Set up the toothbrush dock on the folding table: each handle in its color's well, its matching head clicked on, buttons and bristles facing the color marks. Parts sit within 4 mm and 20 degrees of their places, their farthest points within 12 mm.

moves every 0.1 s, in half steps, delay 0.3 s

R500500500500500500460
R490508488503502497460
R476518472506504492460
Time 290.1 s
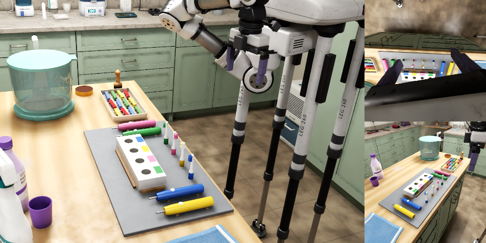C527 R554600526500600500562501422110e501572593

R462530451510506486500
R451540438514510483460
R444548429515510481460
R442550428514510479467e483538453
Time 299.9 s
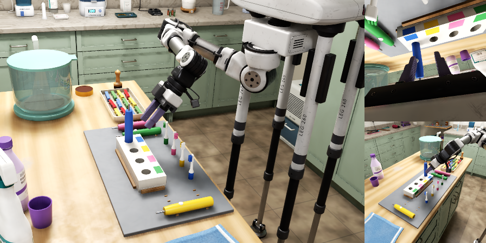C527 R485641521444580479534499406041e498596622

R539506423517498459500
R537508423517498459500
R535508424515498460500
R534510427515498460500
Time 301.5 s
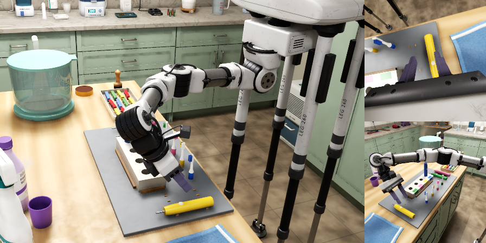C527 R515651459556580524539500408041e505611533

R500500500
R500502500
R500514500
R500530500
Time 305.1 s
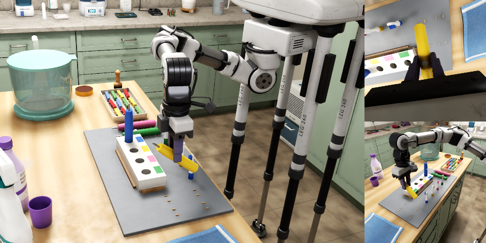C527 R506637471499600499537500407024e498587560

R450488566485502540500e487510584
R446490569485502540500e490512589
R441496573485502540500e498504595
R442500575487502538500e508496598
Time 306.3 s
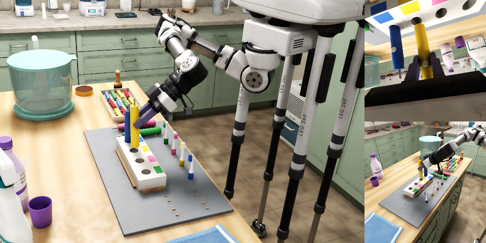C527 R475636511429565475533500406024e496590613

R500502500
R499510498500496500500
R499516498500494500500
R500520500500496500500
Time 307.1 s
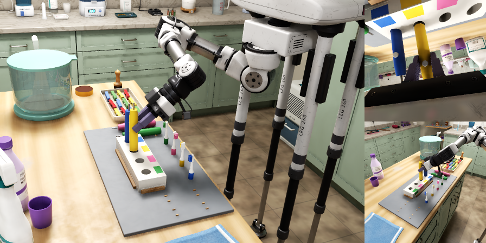C527 R475640511429565473535500406024e496592615

R502524499
R502514499
hold
hold
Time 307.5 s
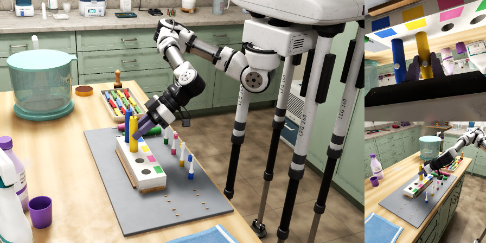C527 R475646511429565473535500406024e495595615

R500504500501500497516
hold
hold
hold
hold
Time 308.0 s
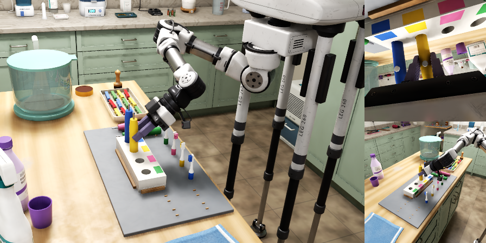C527 R475647511428564473535500406024e495595614

hold
hold
hold
R518488511501500496500
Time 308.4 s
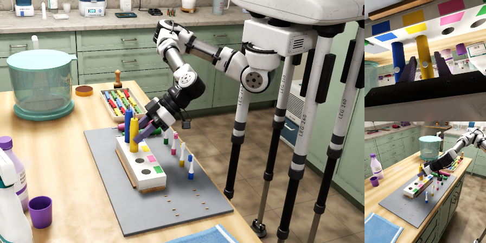C527 R475648511429565473535500406040e495596614

R537476524505500488500
R545468543509500476500e518484536
R541470556514500466500e522492550
R526480563516498457500
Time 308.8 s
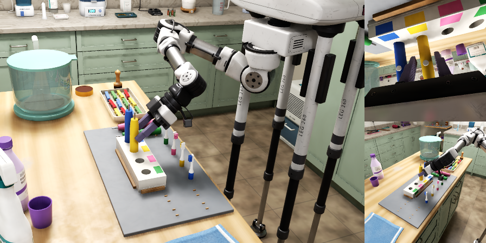C527 R478646513431567474535500406040e495595615

R507492563517500455500
R492500561517500455500
R485504559519498454500
R483506558519498452500
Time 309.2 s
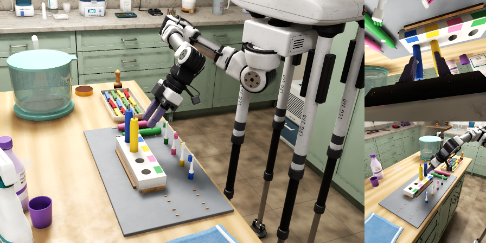C527 R485641524450585481536500407040e500593624

R482508556517500455500
R480510557517500455500
R479510555519500454500
R479510553519500454500e493492485
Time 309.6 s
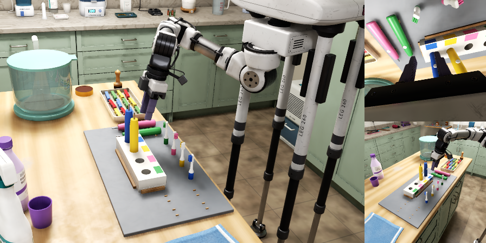C527 R482642537482598492537499407040e502596631

R479510553520500456500e493482479
R479512553520500456500e494474475
R478516551520498456500e490482469
R478524549520498456500e486488462
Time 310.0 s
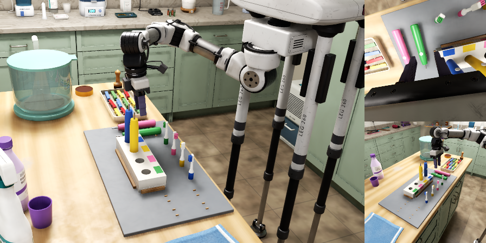C527 R478644549516599505537499407040e501598630

R480534548518500457500e482494457
R483544541514500466500e482504462
R489546531511500476500e484520476
R495532516507500487500
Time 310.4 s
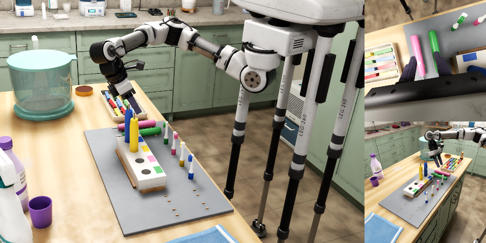C527 R473648559547586519537500407040e499595623

hold
hold
hold
hold
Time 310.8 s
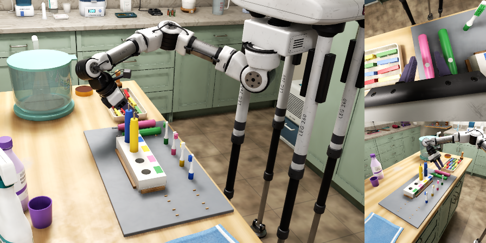C527 R471655565560576524537500407040e496598618

R500516500500498500500
R500530500
R500542500500498500500e496506493
R501544502501498502500e496494487
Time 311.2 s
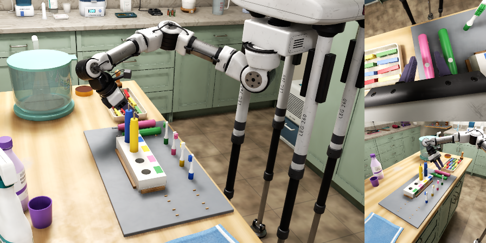C527 R471655565560576524537500407040e496598618

R501536502e497496490
R500524500
R500512500500500500500
R500506500
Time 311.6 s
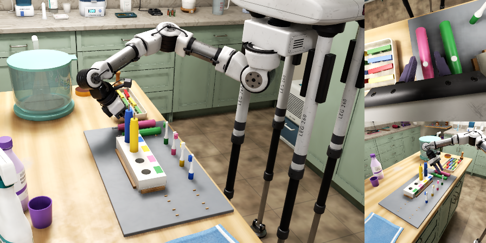C527 R471664565559577525539500408040e495599617

hold
hold
R500500500500500500460
hold
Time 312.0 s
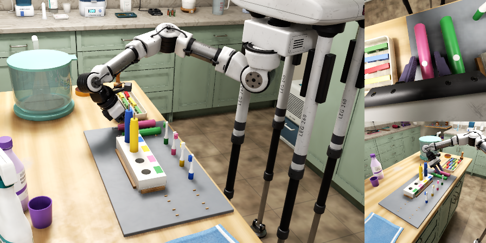C527 R471667565559576525539500408040e495600616

hold
hold
hold
hold
hold
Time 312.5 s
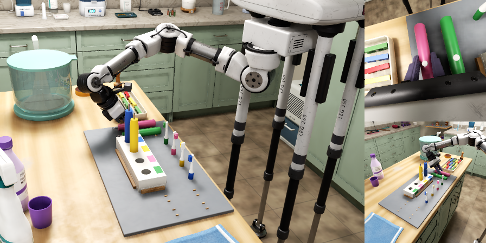C527 R471667565559577525539500408025e495600616

hold
R499474498497500505500
R501448496495500512500
R503424489490500522500
R506416479486500529500
R509420470484502536500
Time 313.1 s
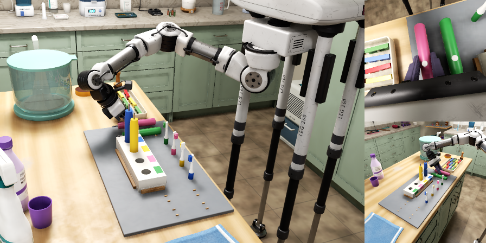C527 R471663565557578524539500408024e495599617

R514432464483502541500e538460540
R515444460482502541500e527494546
R514454458482502541500e516518545
R515462453482502543500e513516534
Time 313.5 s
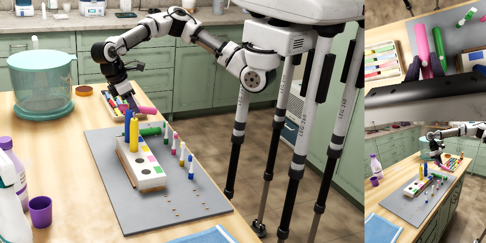C527 R473647560537592516538501408024e502586623

R515468449482502543500e508514525
R517470442482502543500e502512512
R519474433482502543500e498502501
R521478426482502541500e489506485
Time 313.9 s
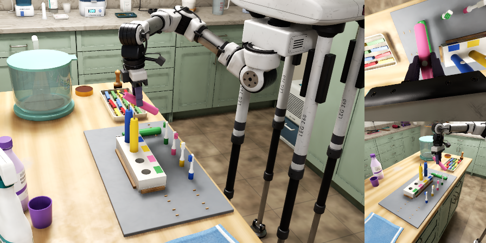C527 R476637550505600503537501407024e507586632

R522482422483502541500e483500472
R522488416483502541500e471508455
R524490411485502540500e466504437
R521496407485504538500e460510420
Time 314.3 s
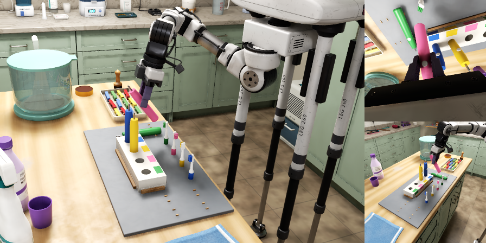C527 R480632536474596491535500406024e506587632

R516500405485504538500e460510408
R505510404487504538500e469500401
R495520409488504535500
R484526428490502528500
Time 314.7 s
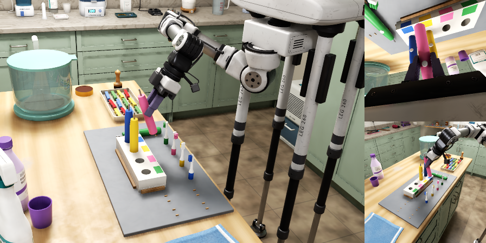C527 R484631517447583482532500405024e499588619

R476528451493500519500
R480520477
hold
R498500501
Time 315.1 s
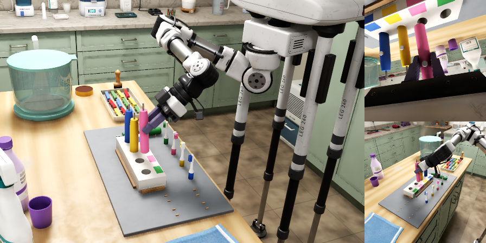C527 R482635499429566477530500405024e494588599

hold
hold
R501508502501500502500
R501514504499498503500
R501520502
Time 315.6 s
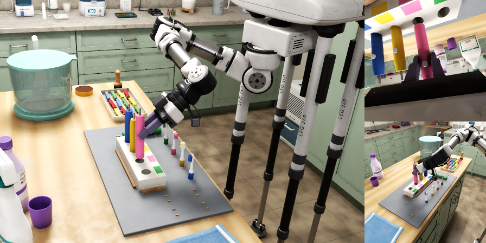C527 R481637497428565477531500405024e493589596

R501522502
R500526500
R500530500
R500530500
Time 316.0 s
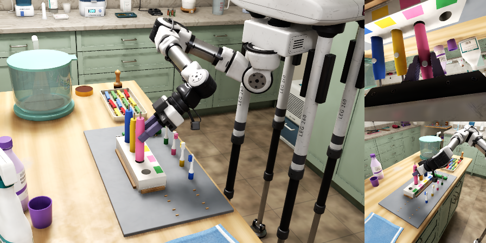C527 R481640498427564476531500405024e493590597

R502524499
R502514499
hold
hold
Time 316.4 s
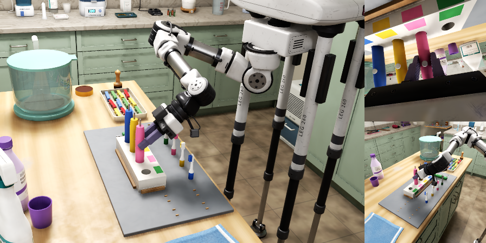C527 R481646498427564475531499405024e492592596

R500502500502500499516
hold
hold
hold
hold
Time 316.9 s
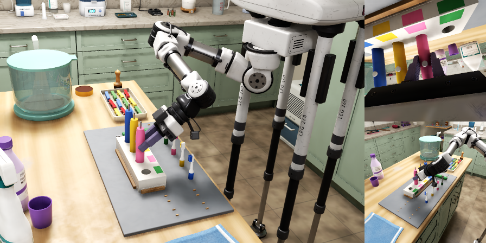C527 R481647497427564476531500405024e492593595

hold
hold
hold
hold
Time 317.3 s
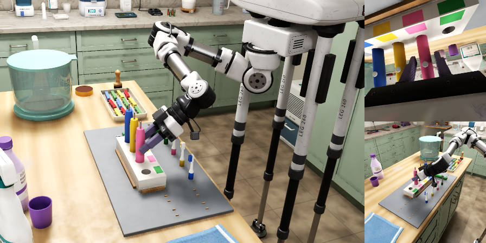C527 R481647498427564476531500405040e492593595

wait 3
R520488510501500496500
R539474523503500489500e504492520
R547468542507498477500e507492542
R541472558514498464500e510496558
R525482567516498457500e511508568
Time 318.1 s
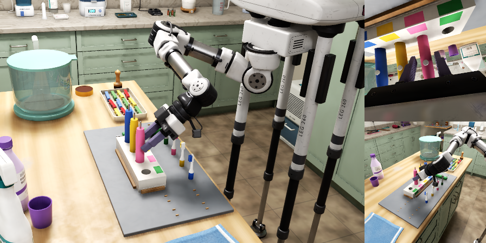C527 R484646499429566476531500405040e492592596

R509492568517498453500e509522568
R494500567517498453500
R487504565517498453500
R482506564517498453500
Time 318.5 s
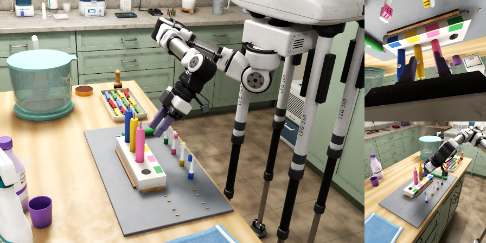C527 R491641511448584482533500406040e494592607

R482506564517498455500
R482508564519498454500e505516522
R482510562519498454500e509492514
R479510561519498454500e509482510
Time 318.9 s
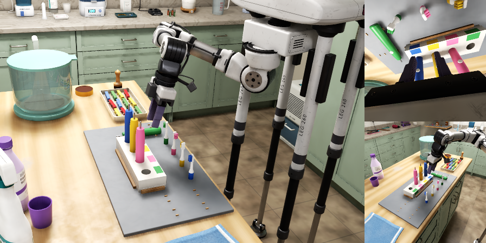C527 R488641525481598493535500406040e496598618

R479508561520498456500e508476504
R479512559518498457500e504474492
R478516555518498457500e499480484
R478526549519498454500e490492469
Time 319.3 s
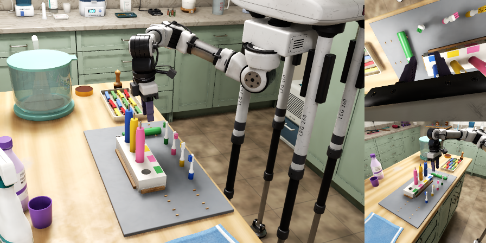C527 R484643538515599506536500407040e497598622

R477534539520498456500e484506461
R479546521516498464500e479512452
R483552505513498475500e479520452
R491534499507500487500e487516471
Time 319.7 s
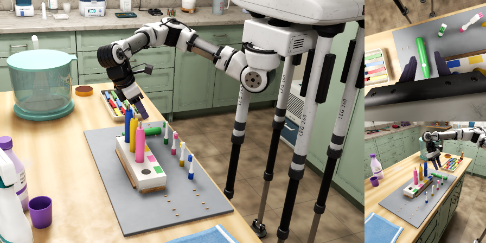C527 R480647550546587519538500407040e497595619

R497512499e498504492
R500500500500500500500e499500498
hold
hold
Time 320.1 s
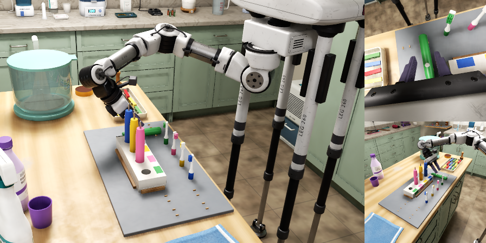C527 R477655551560576525538500408040e493598611

R500516500e501492496
R500530500e501486489
R500540500
R500544500
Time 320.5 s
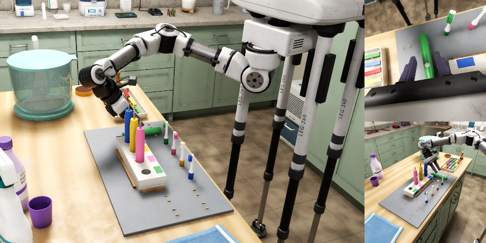C527 R477656551560576525538500408040e493598611

R500538500
R500526500502498499500
R500514500
R500504500500500500500
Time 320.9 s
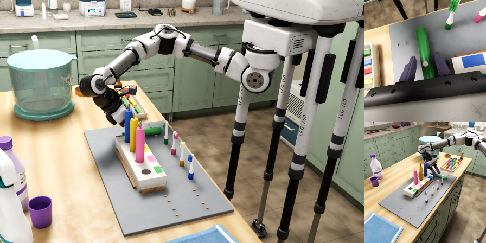C527 R477664551560576525538500408040e493599609

hold
hold
R500500500500500500460
hold
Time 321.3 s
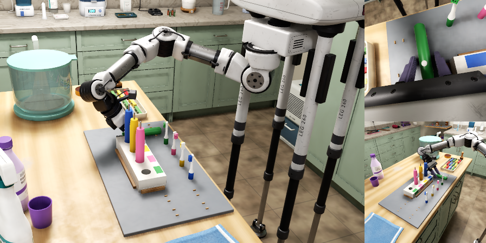C527 R477667551560576526539501408040e492601609

hold
hold
hold
hold
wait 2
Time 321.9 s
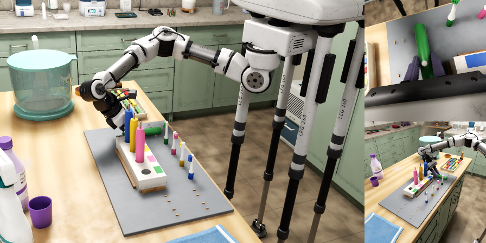C527 R477667551560576526539501408025e492601609

R496474501497500505500
R494446502495500512500
R495420497490500522500e527432525
R498410488487500531500
R502414479485502538500
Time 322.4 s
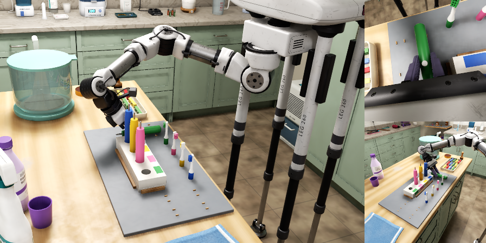C527 R476663551558578525539500408024e492600609

R506430471482502541500e533464544
R508444466480502544500e521496548
R509454463481502546500e512516544
R512460458481502546500e510510532
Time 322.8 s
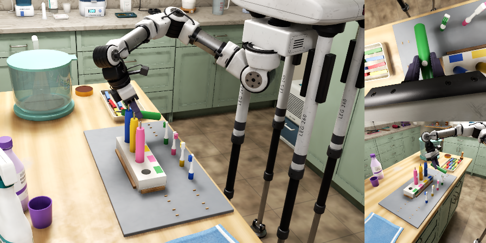C527 R476646548537592516538501408024e500585616

R515466453480502544500e507508521
R516470445480502544500e500508508
R520472437483502545500e491510492
R523476426483502545500e483510472
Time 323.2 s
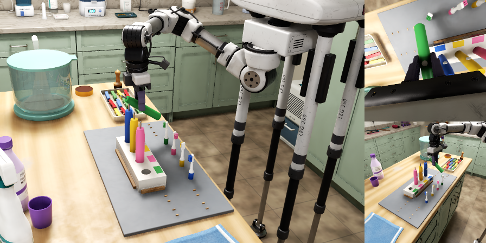C527 R479636540504600502537501407024e503585624

R526480416484502543500e472514450
R529486407485504538500e472500431
R530492402485504538500e471498415
R529498399487504538500e473498400
